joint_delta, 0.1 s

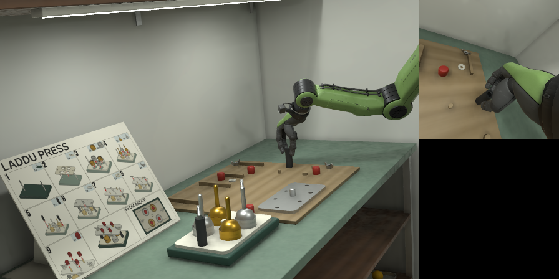R joints 15 36 93 -96 71, 486 -477 66, 0 0 -100, 23 -97 0, 33, tips 15 23 125, 23 70 126, 6 71 126, -10 40 66. Torso joints 779. Base. Camera 947 1341 521, -11 -97 -21, -99 13 -10

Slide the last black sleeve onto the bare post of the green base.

R500500500500500492t500506500i500495500m501494500r500500500
